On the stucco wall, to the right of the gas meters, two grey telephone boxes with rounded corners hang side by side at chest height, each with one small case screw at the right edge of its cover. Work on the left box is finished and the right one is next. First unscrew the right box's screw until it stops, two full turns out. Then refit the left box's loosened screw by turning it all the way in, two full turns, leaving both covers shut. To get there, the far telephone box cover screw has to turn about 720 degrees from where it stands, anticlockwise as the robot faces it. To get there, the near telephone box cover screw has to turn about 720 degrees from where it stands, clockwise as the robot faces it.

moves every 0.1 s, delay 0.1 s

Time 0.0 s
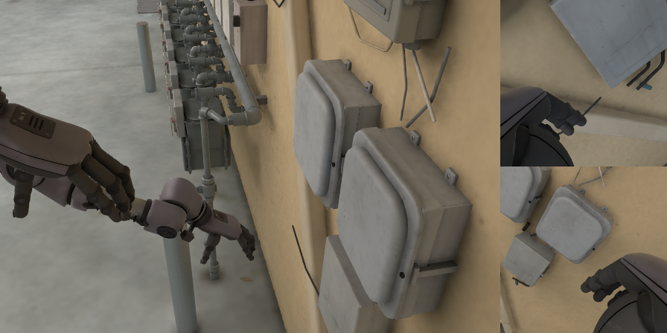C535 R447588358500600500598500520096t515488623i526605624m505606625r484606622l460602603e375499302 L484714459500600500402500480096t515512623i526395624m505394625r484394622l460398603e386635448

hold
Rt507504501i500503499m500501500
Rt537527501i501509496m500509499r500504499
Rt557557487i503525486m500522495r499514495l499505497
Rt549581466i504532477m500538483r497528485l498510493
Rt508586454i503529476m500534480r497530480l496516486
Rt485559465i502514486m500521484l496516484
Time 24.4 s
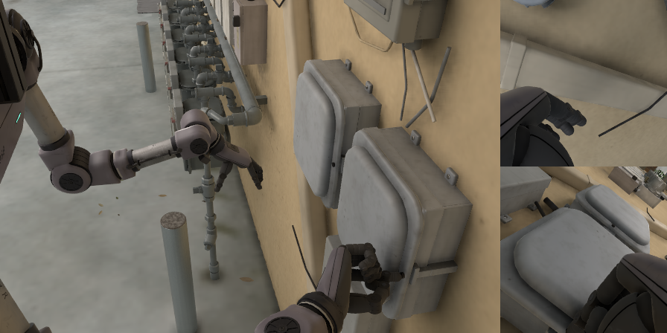C535 R552634372598501520480503598000t521544580i521551626m505543575r489540566l473537559e436649329 L489700513500600500402500480096t515512623i526394624m505394625r484394622l460398603e391664482

R492501499530500505500i500497499
R494501498542500507500
R497502498549500509500i500494498
R498503499552501510500
R500503499554501510500
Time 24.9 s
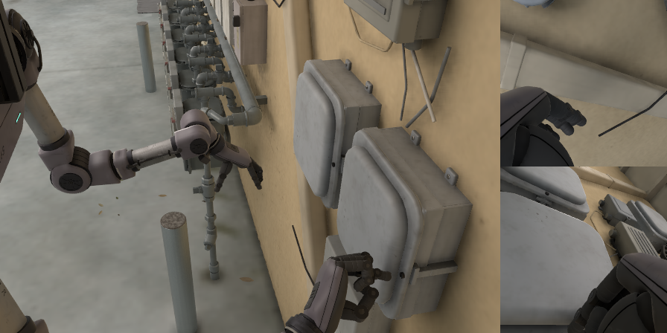C535 R549635371598501521484439577000t521544580i521548625m505543575r489540566l473537559e429656338 L489700513500600500402500481096t515512623i526394624m505394625r484394622l460398603e391664482

R500503499554501509500
R500503499553501509500
R500502500552501510500
R500502501549501510500
R500502502541501508500
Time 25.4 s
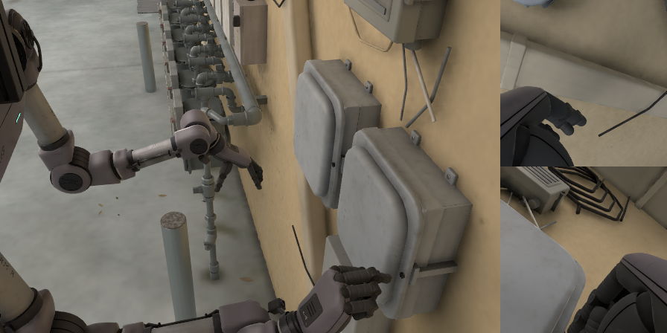C535 R549636370598500521501400493000t521544580i520547624m505543575r489540566l473537559e423662358 L489700513500600500402500481096t515512623i526394624m505394625r484394622l460398603e391664482

R500502501534501507500
R500501501532501506500
R500500502532500506500
R500501502532500506500
R499501501532500507500
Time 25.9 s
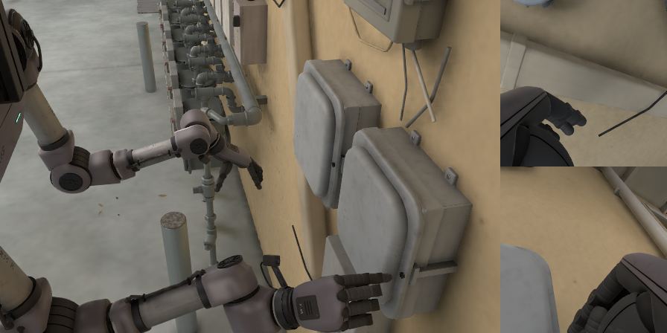C535 R549636371598499520512425435000t521544580i520547624m505543575r489540566l473537559e419663366 L489700513500600500402500481096t515512623i526394624m505394625r484394622l460398603e391664482

R499502502538499508500
R500502503544499509500
R501501503540499508500
R501501502532499506500
R500501501518499504500
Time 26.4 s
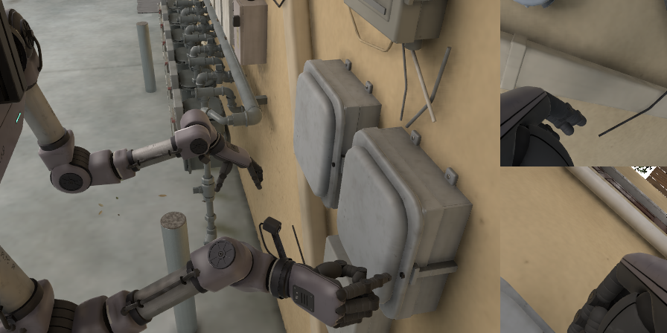C535 R549637372598499519519485403000t521544580i520547624m505543575r489540566l473537559e421663365 L489700513500600500402500481096t515512623i526394624m505394625r484394622l460398603e391664482

hold
R500500500501500501500
R500500500500500500500
hold
R506501501501500500500
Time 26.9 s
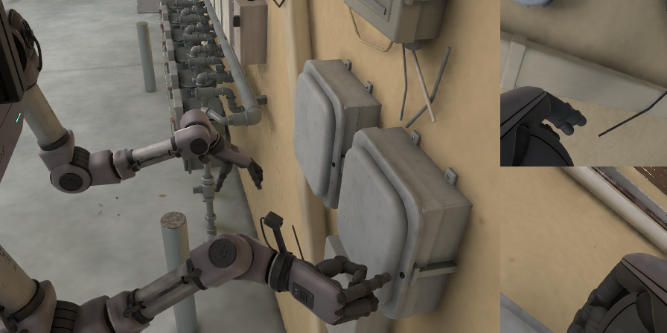C535 R549637372598500520520496402000t521544580i520547624m505543575r489540566l473537559e422663364 L489700513500600500402500481096t515512623i526394624m505394625r484394622l460398603e391664482

R512500503503500500500
R513499503503500500500
R508500502
R503500501
R502500502
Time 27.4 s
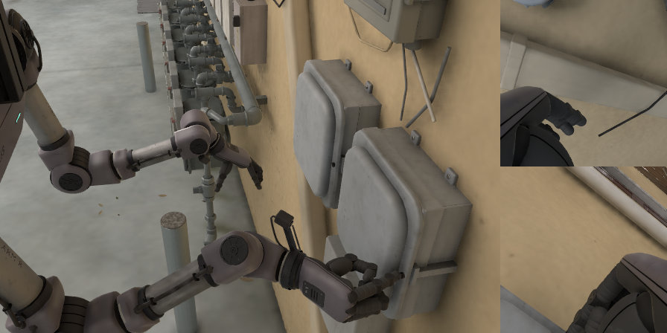C535 R553637373598499520520499402000t521544580i520546624m505543575r489540566l473537559e426661365 L489700513500600500402500481096t515512623i526394624m505394625r484394622l460398603e391664482

R501500503
R501500504
R501500504
R501500504i500501500
R503500503
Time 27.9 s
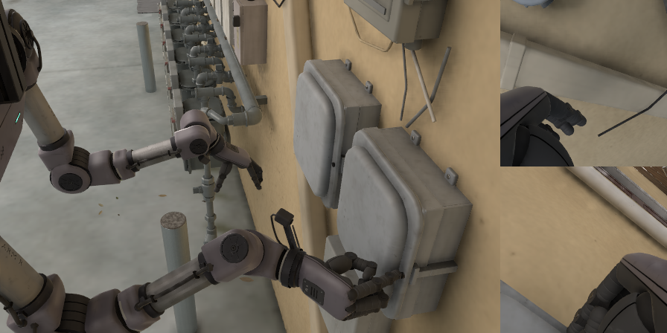C535 R553637374598499519519499402000t521544580i521549625m505543575r489540566l473537559e426661367 L489700513500600500402500481096t515512623i526394624m505394625r484394622l460398603e391664482

R505500502i500501500
R507500500i500496499
R509500499
R509500500492499499500i500501500
R508500502482499497500i500501500
